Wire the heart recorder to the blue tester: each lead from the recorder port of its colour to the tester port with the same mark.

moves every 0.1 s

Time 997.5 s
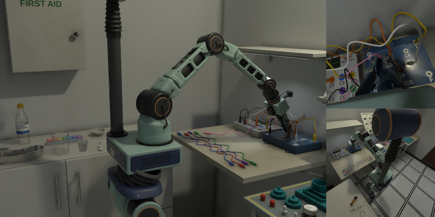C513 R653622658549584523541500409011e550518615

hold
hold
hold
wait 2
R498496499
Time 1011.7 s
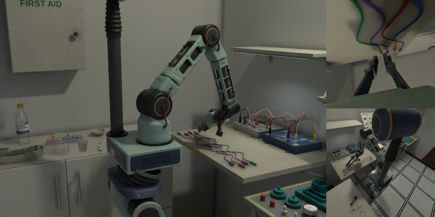C513 R550627678465554577409501458021e544509610

hold
hold
hold
R497502505500499500500
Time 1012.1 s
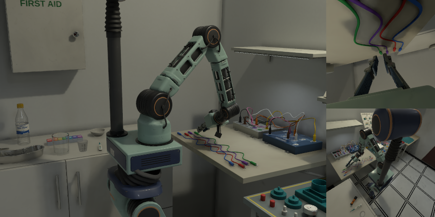C513 R550628678465553577409500459021e545509610

R494503511
R491505517
R490507520
R491511517
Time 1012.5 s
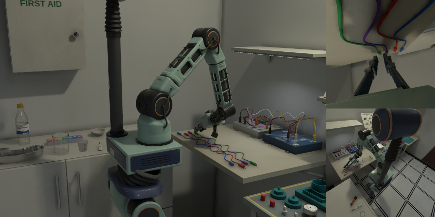C513 R546631686464553577409500458021e545511613

R494512511
R498510505
R499507502
hold
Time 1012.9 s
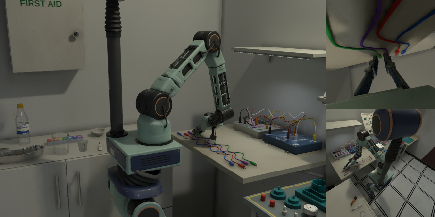C513 R545634687465553577409500458021e546514616

hold
R500503501499500500479
hold
hold
hold
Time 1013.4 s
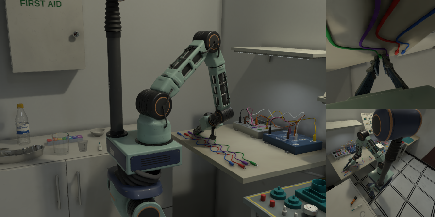C513 R544634688464553577409499458011e546515616

hold
hold
hold
hold
R501499501500500499500
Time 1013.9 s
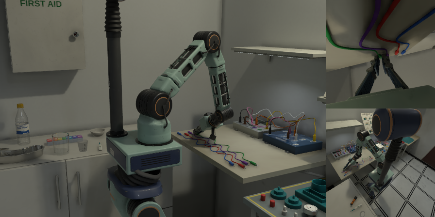C513 R544634688464553577409499458011e546515616

R502495501499499498500
R505487500498496494500
R510480498496492489500
R520478496493486482500
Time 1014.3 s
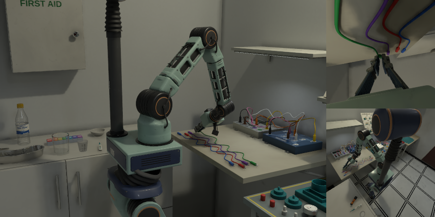C513 R546630688465557574411504454011e541509614

R531478495491483477500
R541478494490481475500
R547479493490481474500
R549480492490481474500
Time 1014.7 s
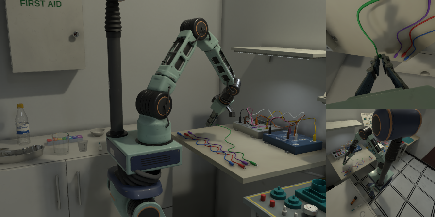C513 R561621685470577557432524431011e532502613

R550481492490480474500e486497508
R551482492490480474500e488500510
R550483493490481474500
R550482493490481473500
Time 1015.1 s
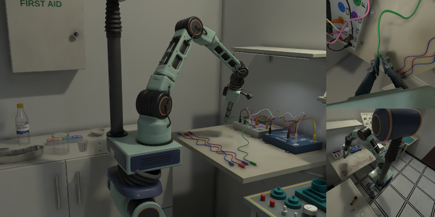C513 R582613682489592538467533412011e527501616

R550482493490480473500
R550483492490480473500
R550485492490481473500
R546489493490481473500
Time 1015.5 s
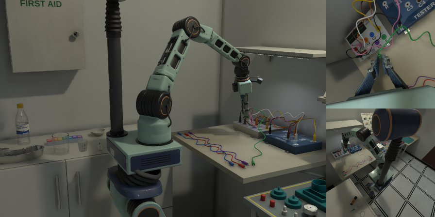C513 R605605678518595526507525403011e525502619

R539496494491482475500
R528507496492484478500
R519516497493487482500
R509525498496493490500
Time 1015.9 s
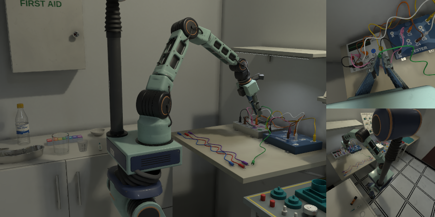C513 R621605676546586522539503408011e523503622

R502528499498497496500
R500522499
R499513499
hold
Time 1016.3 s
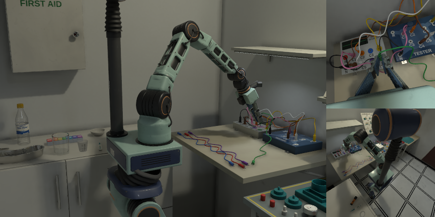C513 R621614676548585522541500409011e525506624

R500502500
hold
hold
hold
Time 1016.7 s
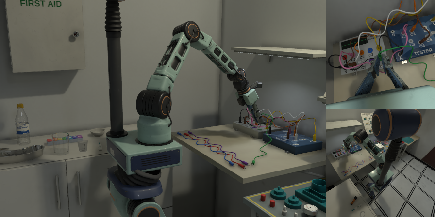C513 R621615676548585522541500409011e525506624

hold
hold
hold
R500504501501500499500
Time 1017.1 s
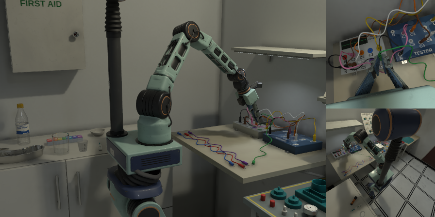C513 R621615676548585522541500409011e525506624

R500509501501500498500
R500510501
R500507501
R500506500
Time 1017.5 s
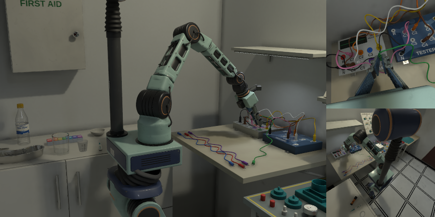C513 R621618676550584522541500409011e526508626

R500507500
R499509500
R499511500500500501500
R499514499
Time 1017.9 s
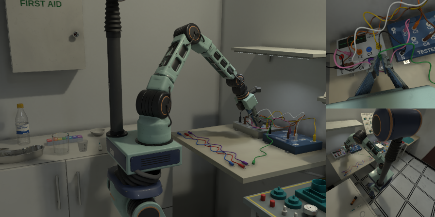C513 R621620676550584523541500409011e527509626

R499515499499500503500
R498516499
R498514499498500503500
hold
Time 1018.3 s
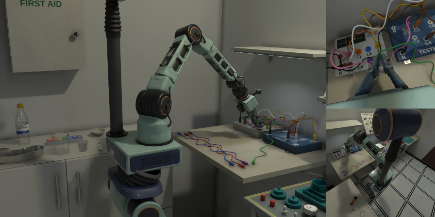C513 R621622676550584523541501409011e528509627

R498511499
R498506499499500502500
R499502500499500500500
R499501500
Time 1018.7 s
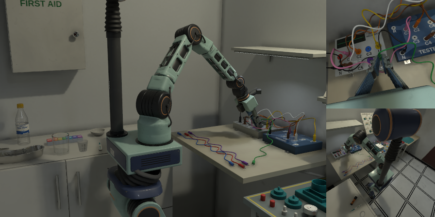C513 R621622676550583523541500409011e527509627

hold
hold
R499501500500500501510
hold
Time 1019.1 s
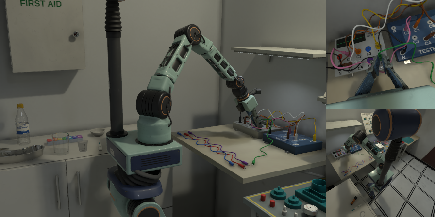C513 R621622676550584523541500409011e527509627

hold
R501499500
hold
hold
hold
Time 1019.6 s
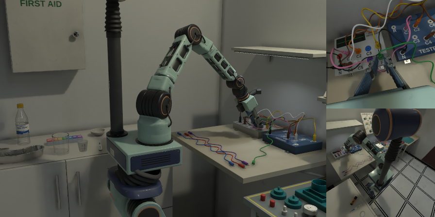C513 R621623676549584523541500409021e527509627

R498495499
R494488497
R489477495
R485467492
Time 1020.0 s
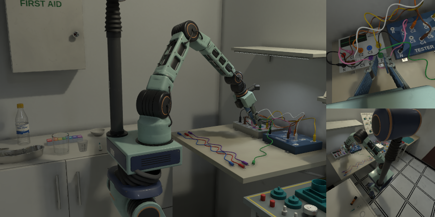C513 R618615675549584523541500409021e524506625

R483460490497498503500
R483462487493496506500
R485475477487494512500
R485492466481491517500e509500495
